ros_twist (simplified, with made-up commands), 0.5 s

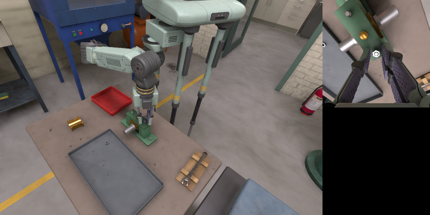R 475 396 113, 0 0 -100, -96 29 0, 22. Base. Camera 688 808 620, -42 -60 -69, -86 50 8

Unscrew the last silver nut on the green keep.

twist: {linear: {x: 0.000, y: 0.000, z: 0.005}, angular: {x: 0.00, y: 0.00, z: -2.16}}
gripper: {position: 0.022}
cmd_vel: {linear: {x: 0.000, y: 0.000}, angular: {z: 0.000}}
